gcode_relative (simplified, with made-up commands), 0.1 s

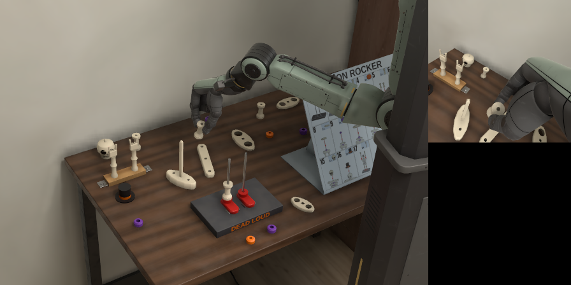R 375 351 173, -9 21 -97, 94 35 -1, 6, tips 19 37 148, 21 71 149, 8 54 76, -14 50 68. Base. Camera -1049 776 1216, 76 -25 -60, -28 -96 3

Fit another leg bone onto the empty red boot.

G91 G1 X-16.8 Y-9.6 Z13.5 A0.0 B0.0 C-2.3 S0.0
